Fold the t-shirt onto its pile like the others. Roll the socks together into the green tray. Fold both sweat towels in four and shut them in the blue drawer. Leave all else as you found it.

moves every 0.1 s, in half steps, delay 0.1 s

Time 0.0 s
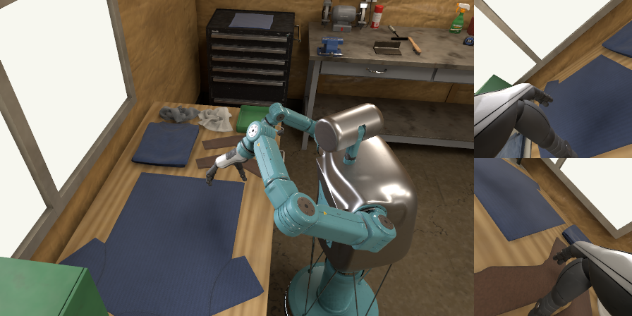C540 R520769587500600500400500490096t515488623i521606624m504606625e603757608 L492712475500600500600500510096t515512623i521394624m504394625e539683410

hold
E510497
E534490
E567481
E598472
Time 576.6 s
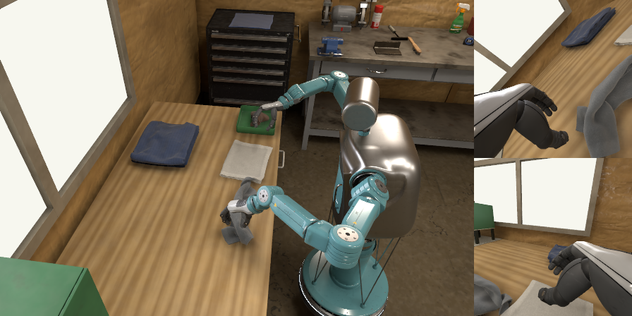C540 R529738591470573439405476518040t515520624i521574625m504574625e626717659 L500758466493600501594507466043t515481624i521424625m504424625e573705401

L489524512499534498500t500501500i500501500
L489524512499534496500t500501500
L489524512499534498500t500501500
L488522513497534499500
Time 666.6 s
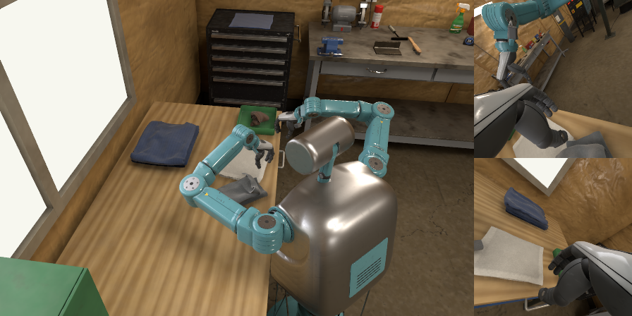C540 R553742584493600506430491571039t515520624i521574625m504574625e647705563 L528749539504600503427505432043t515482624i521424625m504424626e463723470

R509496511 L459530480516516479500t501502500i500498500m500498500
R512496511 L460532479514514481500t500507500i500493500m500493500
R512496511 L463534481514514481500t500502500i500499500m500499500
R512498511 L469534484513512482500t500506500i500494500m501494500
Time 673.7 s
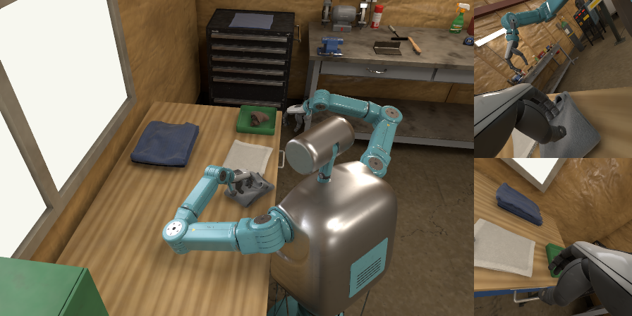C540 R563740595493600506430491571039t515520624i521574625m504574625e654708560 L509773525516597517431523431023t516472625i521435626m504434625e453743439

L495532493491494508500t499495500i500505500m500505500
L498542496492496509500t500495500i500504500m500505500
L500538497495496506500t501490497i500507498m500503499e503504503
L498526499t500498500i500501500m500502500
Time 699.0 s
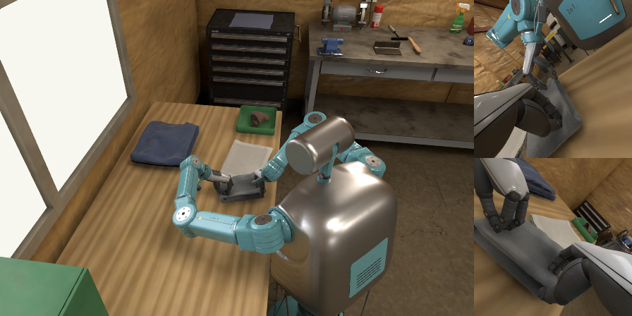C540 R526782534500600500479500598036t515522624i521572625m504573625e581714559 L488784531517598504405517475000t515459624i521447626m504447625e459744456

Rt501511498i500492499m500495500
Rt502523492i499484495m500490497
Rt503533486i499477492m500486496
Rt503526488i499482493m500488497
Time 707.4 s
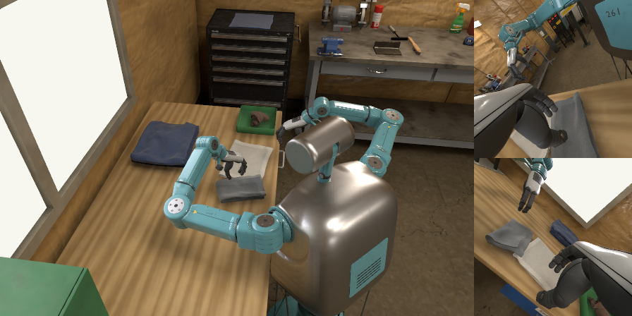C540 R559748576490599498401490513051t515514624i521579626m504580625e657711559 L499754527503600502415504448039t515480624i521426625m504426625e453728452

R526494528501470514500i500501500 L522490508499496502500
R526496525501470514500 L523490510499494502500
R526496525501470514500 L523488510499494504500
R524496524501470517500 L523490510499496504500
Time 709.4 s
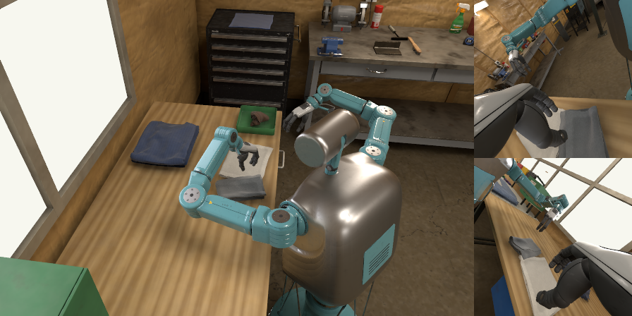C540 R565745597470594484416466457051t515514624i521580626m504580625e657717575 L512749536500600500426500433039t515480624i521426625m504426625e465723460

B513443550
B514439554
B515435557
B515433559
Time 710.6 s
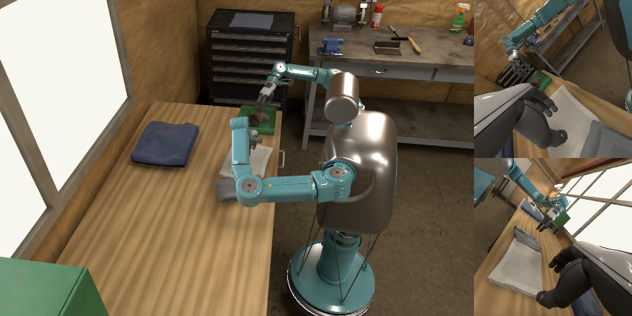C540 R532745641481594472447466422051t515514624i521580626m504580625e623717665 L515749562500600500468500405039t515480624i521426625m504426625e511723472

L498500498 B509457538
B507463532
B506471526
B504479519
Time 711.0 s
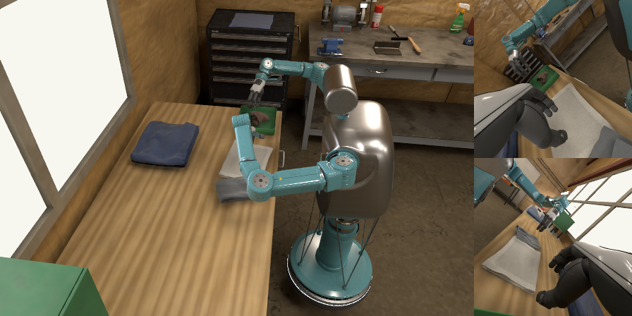C540 R522745648485594470456466417051t515514624i521580626m504580625e608717683 L514749567500600500478500402039t515480624i521426625m504426625e520723478

B503487512
B501494505
hold
hold
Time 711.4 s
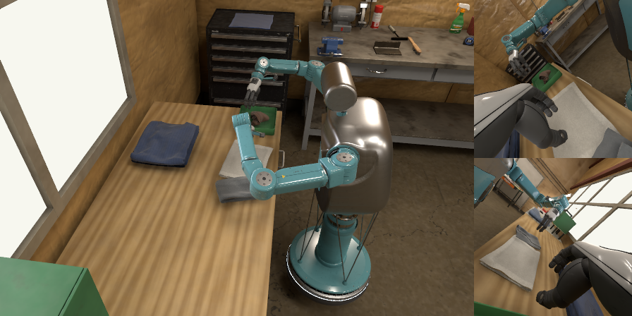C540 R519745649486594469459466415051t515514624i521580626m504580625e603717689 L513749569500600500481500402039t515480624i521426625m504426625e523723480

hold
hold
hold
E492501
E470505
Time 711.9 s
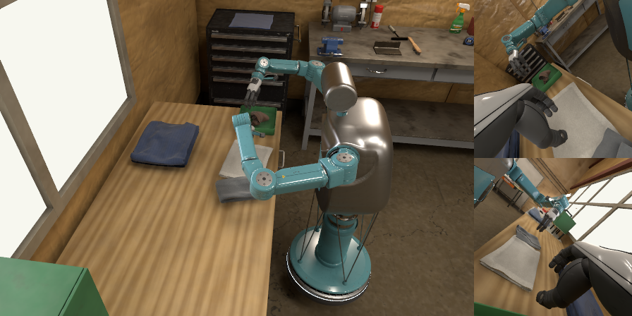C540 R519745649485594469459466415051t515514624i521580626m504580625e603717689 L513749569500600500481500402039t515480624i521426625m504426625e523723480

E446510
E433512
E443510
hold
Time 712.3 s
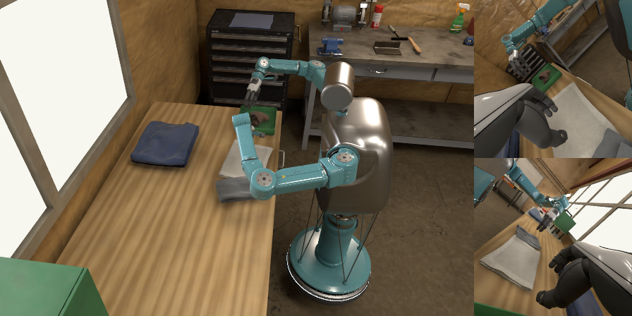C540 R519745649485594469459466415051t515514624i521580626m504580625e603717689 L513749569500600500481500402039t515480624i521426625m504426625e523723480

hold
hold
hold
hold
hold
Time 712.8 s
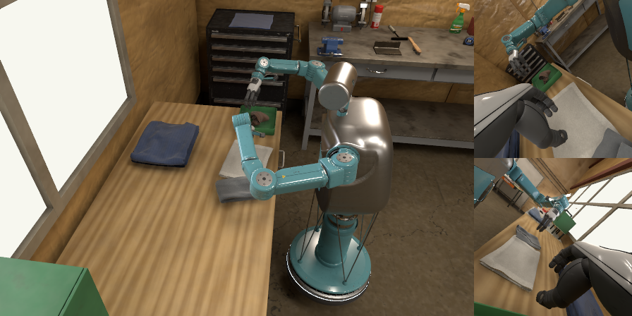C540 R519745649485594469459466415051t515514624i521580626m504580625e603717689 L513749569500600500481500402039t515480624i521426625m504426625e523723480

hold
R501500502 L504500509
R502500504 L511500521500502500500
R500500506498498501500 L522502541500504500500
R502500510498496501500 L531506558500506500500
R502502510497496503500 L537512571500506500500
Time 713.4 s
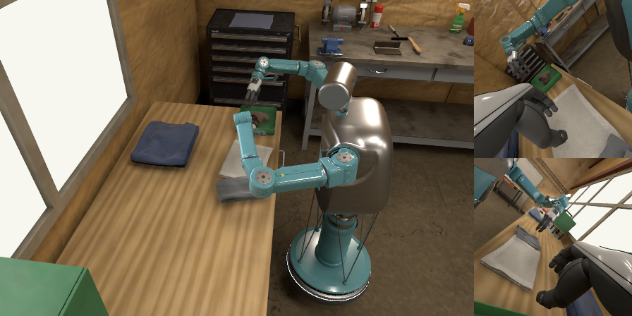C540 R519745650485594469459466415051t515514624i521580626m504580625e603717689 L516749573500600500480500402039t515480624i521426625m504426625e522723484

R504504509495494504500 L538516575500506500500
R504504509493494503500 L539522572502506499500
R504504509491494504500 L536526570
R505506507489494505500 L534530564501504502500t501496500i500503500m500501500e504506555
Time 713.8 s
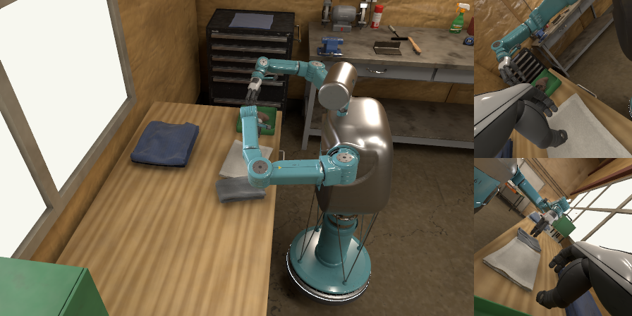C540 R520746652485592465463462415051t515514624i521580626m504580625e603718689 L523752588500600499476499403039t515480624i521426625m504426625e521724498

R506508504489494505500 L529532559501504502500t501500500i500499500m501500500e506506550
R506508504488494503500 L526536552t501496500i500503500m500501500e506512545
R505508502486492504500 L522540547t500502500i500499500e508518540
R506512500483492505500 L520546542e508522535
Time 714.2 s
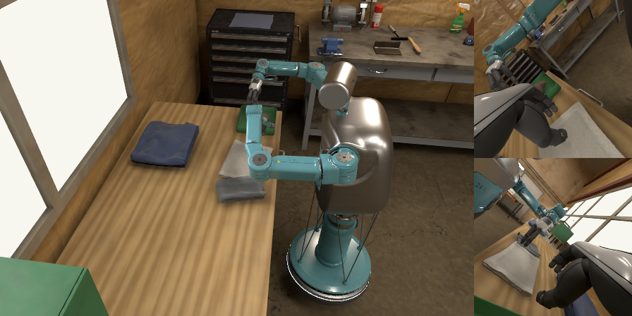C540 R521747653483589457468454417051t515514624i521580626m504580625e603720689 L530759601500600500473500404037t515478624i521427625m504426625e523726509

R508514499480492509500 L517554536500502500500i500499500e511526530
R510518498477492507500 L514560527
R509518496477492507500e497530497 L509558522
R507516497483494505500e498530496 L506546515
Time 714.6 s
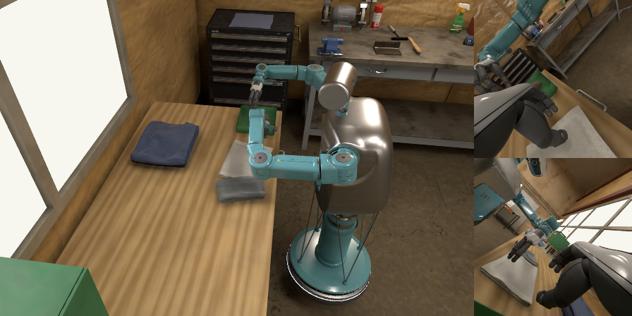C540 R523749652482581444476441423051t515514624i521580626m504580625e603723689 L533770608500600499473499404038t515480624i521427625m504427625e525731515

R504510498488496503500e497520497 L503528507
Re499508498 L501512502
R499502498498500501500
hold
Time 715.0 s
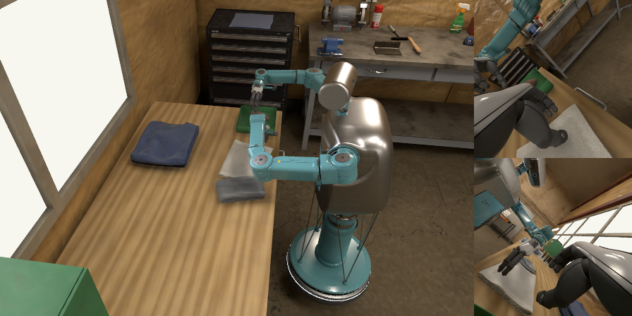C540 R523752651482574436480433428051t515514624i521580626m504580625e602727688 L534777610500600499473499404038t515480624i521427625m504427625e526735517

hold
L500504500
L500510500
L499518498
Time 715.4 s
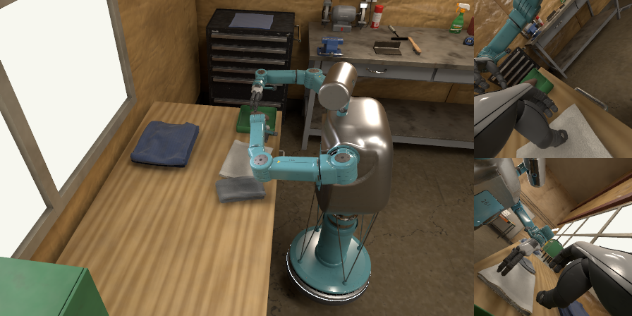C540 R523752651482574436480433428051t515514624i521580626m504580625e602727688 L534777610500600500473500404038t515480624i521427625m504427625e526735517

L499524498502498499500
L499528498
L499528498
L499522498
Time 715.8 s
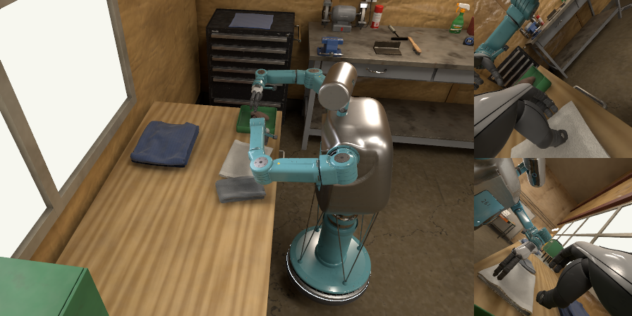C540 R523752651482574436480433428051t515514624i521580626m504580625e602727688 L534782610500600500473500404038t515480624i521427625m504427625e526738516

L499512498
hold
L500502500
hold
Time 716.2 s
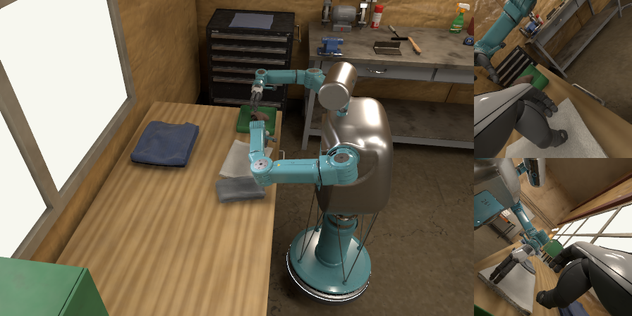C540 R523751651482574436480433428051t515514624i521580626m504580625e602727688 L534785610500600500473500404038t515480624i521427625m504427625e527740516

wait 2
L500502500
L500504500
L500508500
L500508500
L500508500
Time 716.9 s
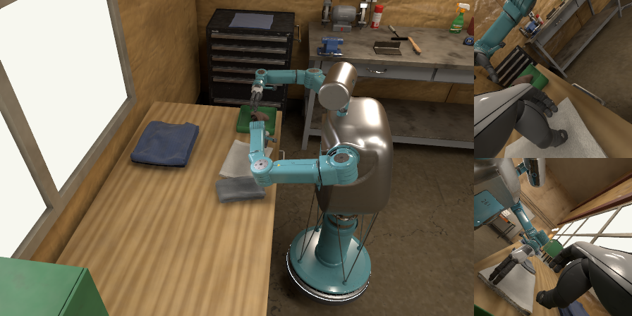C540 R523751651482574436480433428051t515514624i521580626m504580625e602727688 L534786610500600501473501404038t515480624i521427625m504427625e527740516

hold
Lt500499501m501499501
hold
L499508498t500496500i500502500m500501500
L498508496t501485497i500509499m500505499
R501500502 Lt502474493i499517496m500509498
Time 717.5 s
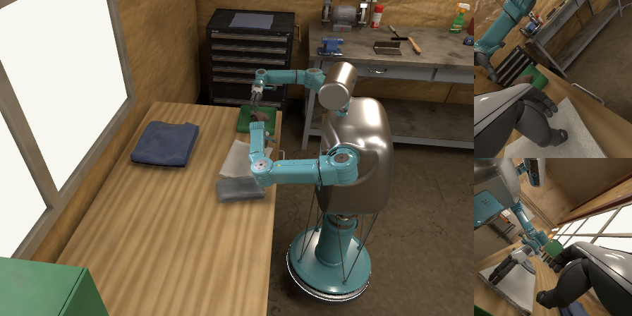C540 R523751651482574436480433428051t515514624i521580626m504580625e602727688 L534786610500600501473501404037t515479625i521428625m504427625e527740516

L500506496t503471490i499519494m500511497
L500506494t503476491i499517495m500510498
Lt501490497i500508498m500506499
L498506496t501495499i500506499m500502500
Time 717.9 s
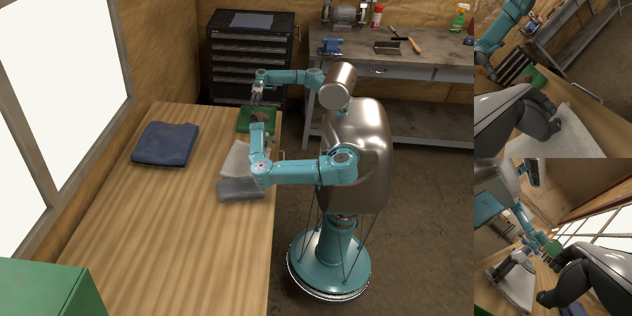C540 R524752651482574436480433428051t515514624i521580626m504580625e602727688 L534786609500600501473501404003t516458619i520441622m504438623e527741515

L498506496t500498500i500505500m500501501
L498506494t500501501i500504500
L498508494t499503501i500502500m500501501
L498510494
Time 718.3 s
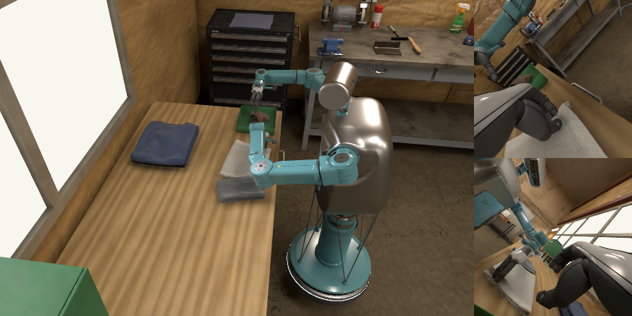C540 R524751651482574436480433428051t515514624i521580626m504580625e602727688 L534786609500600501473501404005t516459621i520441624m504439624e527741514

L498508494t499503502i500501500
L497508493t500498500i500504499m500502500
L497508493t501489497i500509497m500505499
L497510493t503479491i500516494m500509497
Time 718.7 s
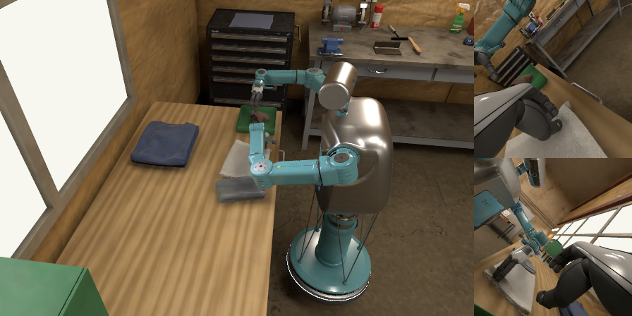C540 R524751651482574436480433428051t515514624i521580626m504580625e602727688 L534786608500600501473501404005t516460622i520441624m504439624e527741514

L497508493t503477489i499518493m500509497
L497508493t503474486i499521491m501510496
Lt503474486
L498508494t505472485i501523490m501509497
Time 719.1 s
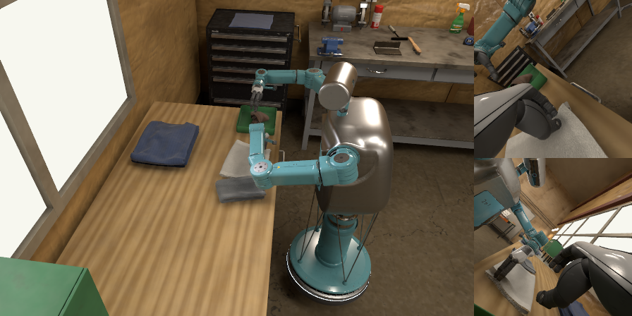C540 R524751651482574436480433428051t515514624i521580626m504580625e602727688 L534786607500600501473501404000t514458621i518442624m504444623e526741513

L496508495
L497510493t505471484i502524489m500510496
L497510493t504470483
L498508494i499525488m500510495
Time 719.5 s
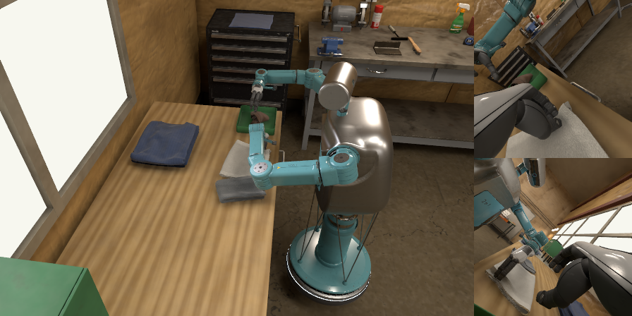C540 R524751651482574436480433428051t515514624i521580626m504580625e602727688 L533786607500600501473501404000t516458622i520442624m504445624e526741512

L498508494
hold
Lt504469483
Lm501509496
hold
Li497525488m501509496
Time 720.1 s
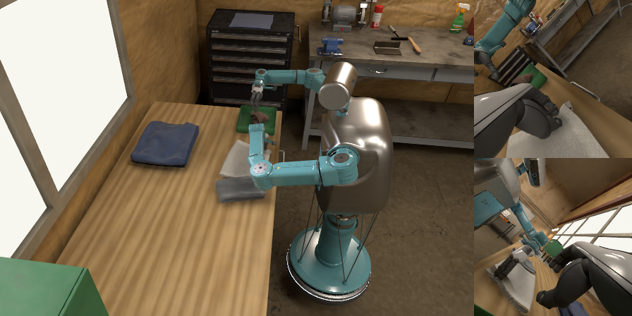C540 R524751651482574436480433428051t515514624i521580626m504580625e602727688 L533786607500600501474501404000t517458622i522443625m504447623e526741512

Lt503469483
hold
L499510498m501509496
L500500500500500500500t504468482
L499502498
L498504496497500499500i498526487m501509495
L498496496496502500500
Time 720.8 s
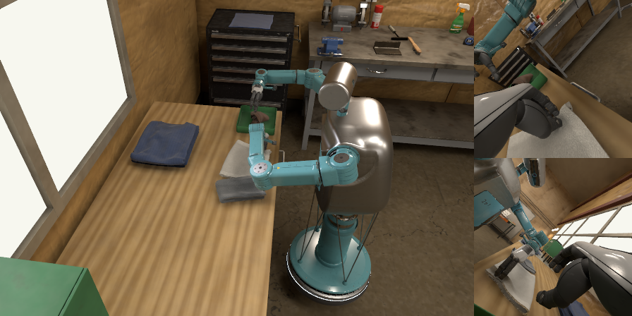C540 R524752651482574436480433428051t515514624i521580626m504580625e602727688 L533786606500600501474501404000t517458622i522443625m503447624e526741512

L498484496
L498474496
L498470494t504467482
L497468493
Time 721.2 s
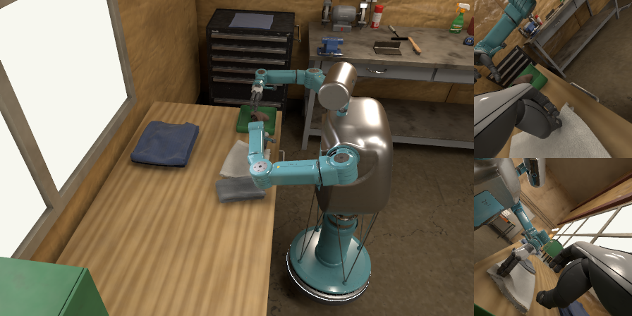C540 R524751651482574436480433428051t515514624i521580626m504580625e602727688 L533783606500600500473500404000t516458622i521443625m503448623e526739512

L497468493
L498470490502500499500m502510495
L497470488504500498500i499527487
L496470486506500498500
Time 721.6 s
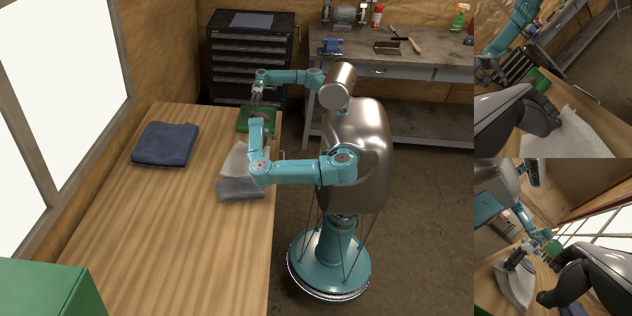C540 R524751651482574436480433428051t515514624i521580626m504580625e602727688 L533776604501600500473500404000t516458623i521443625m503447624e525736510

L496472484506500500500t504467481
L496476484508500499500
L496478486507500497500
L497486488i499527486
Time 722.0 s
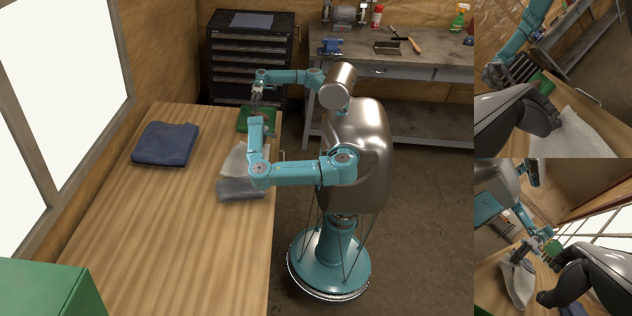C540 R524751651482574436480433428051t515514624i521580626m504580625e602727688 L532770601501600505473505404000t516458623i521443626m504448624e524735506

L497490493502500499500
hold
hold
hold
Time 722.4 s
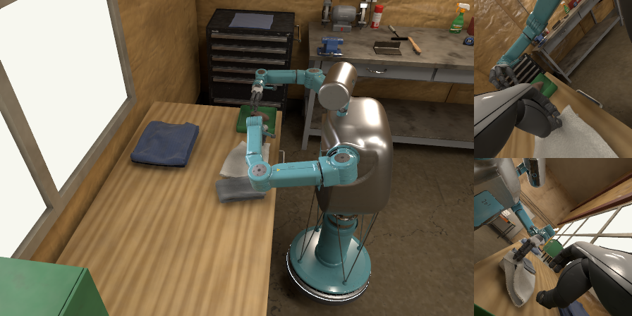C540 R524751651482574436480433428051t515514624i521580626m504580625e602727688 L531768600502600507473508404000t516458623i521443626m504448624e523735503

R500502496t500499500 L500500500502500499500
R502506490502500499500t500498500i500502500m500502500 L498498501
R505514481504500498500e509510501 L496494500506500500500
R506520474506500498500t500498500i500502500m500502500e511516500 L495492498508500499500
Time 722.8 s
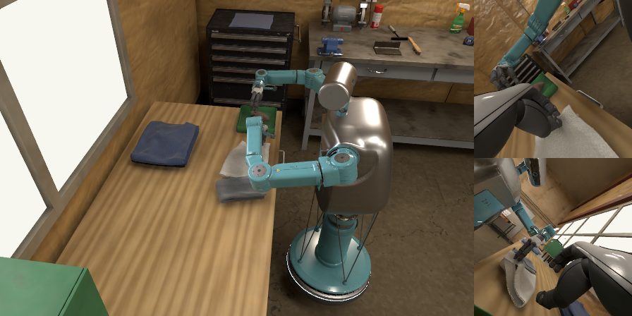C540 R524752650482575436480434428053t515513624i521581626m504581625e603727688 L531768600503600508473509404000t516458623i521443626m504448624e523736503

R506526467506500498500t500498500e511516500 L492492497510500498500
R504530464506500498500t500498500i500502500m500502500e508514499 L492490497510500498500
R502532462506500500500 L493490499507500497500
R499532461506500500500 L493490499507500497500
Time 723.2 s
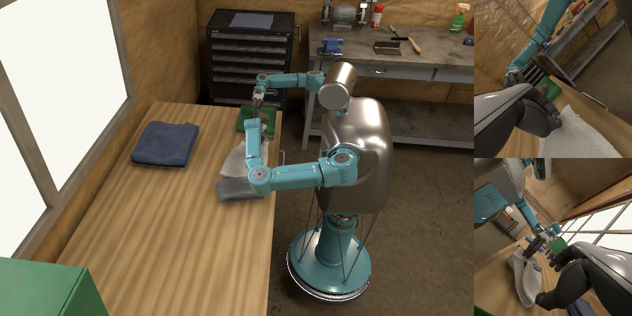C540 R525758643483578439479437425057t515511624i522583626m504583625e605731688 L530766599504599515473516405000t516458623i521443626m504448624e524737500

R495532463t500499500 L493492499508500499500
R493532464504500498500 L492492497506500500500
R493532464504500498500t500499500 L492492497506500498500
R493532464504500498500 L492492497506500498500
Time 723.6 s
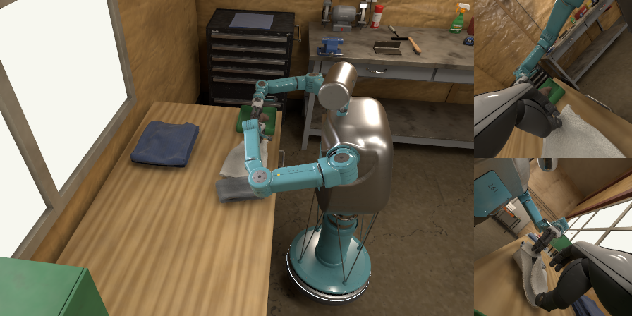C540 R524765635484580442478440423059t515510624i522583626m504584625e604733688 L528764599505598520473521406000t516458623i521443626m504447624e524738499

R492530466 L494492496
R493526473 L497494497504500498500
R495520483 L497496499
R497512488 L497498499
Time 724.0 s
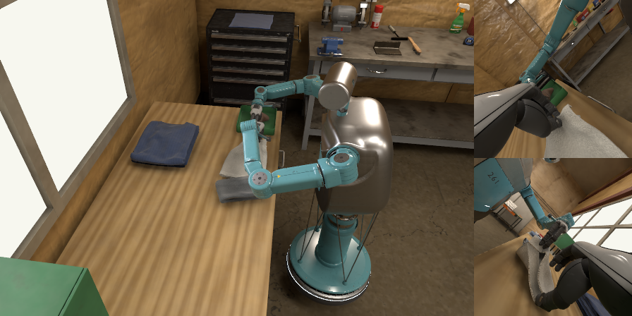C540 R522771629484581443478441422059t515510624i522584626m504584625e601736686 L527762599507597523474524407000t516458623i521443626m504447624e524739497

R498504494
hold
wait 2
L500502500
L501506502
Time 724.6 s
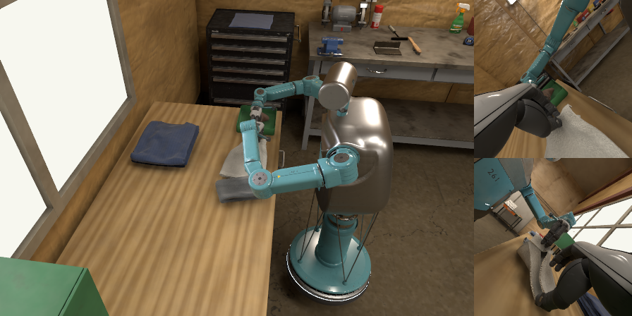C540 R522772628484581443478441422059t515510624i522584626m504584625e600737686 L527762599507597523474524407000t516458623i521443626m504447624e524739497

L500512506498502501500
L502516510496502502500
L503520512496500502500
L504522514496500502500e499498513
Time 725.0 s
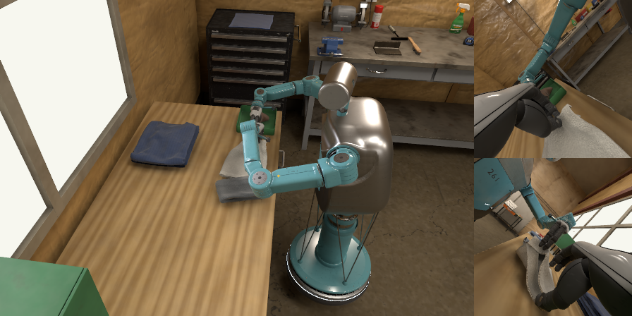C540 R522772628484581443478441422059t515510624i522584626m504584625e600737686 L527765600506597521473522406000t516458623i521443626m504447624e524739498

L504524514494500502500
L502524514493500503500
L504524514493500503500
L503524512494500502500
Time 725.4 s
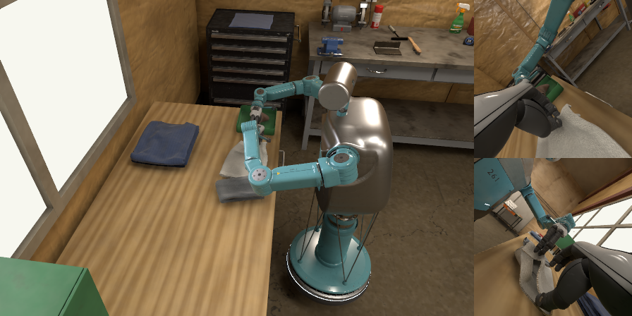C540 R522772628484581443478441422059t515510624i522584626m504584625e601737686 L528770603505598517473518405000t516458623i521443626m504447624e524739502

L505524511494500500500
L507524512492500501500
L507522512493500503500
L507518510493500503500
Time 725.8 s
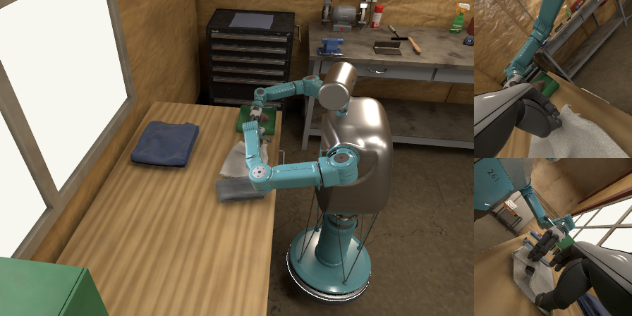C540 R522772628484581443478441422059t515510624i522584626m504584625e601737686 L529775605503599512472513405000t516458623i521443626m504448624e525740506

L504512505
L503508503496500502500
hold
hold
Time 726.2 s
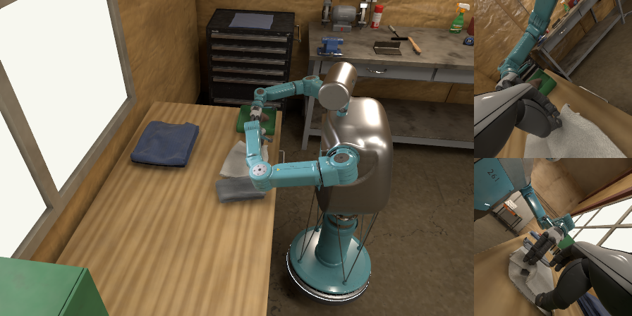C540 R522772628484581443478441422059t515510624i522584626m504584625e600737686 L530778606502600509472509404000t516458623i521443626m504448624e525740509

hold
R497500499502500499500 L503504501
R496498500 L503508503496500500500
R491496499504500498500 L508518503492500501500
R489494500506500498500t500501500i500501500 L510524504490500502500t504466481
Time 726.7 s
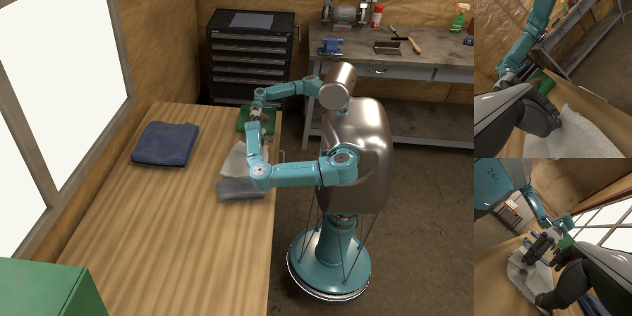C540 R522772628484581444478442422059t515510624i522584626m504584625e600737686 L530778606502600508472508404000t516458623i521443626m504448624e525740509

R487492501506500500500i499500500 L513526505490498502500
R485492500506500500500i500501500 L511520506493498503500
R487494499506500498500i500499500m500499500 L509512505496500502500m501511494
R490496498506500498500 L504508505t504467481
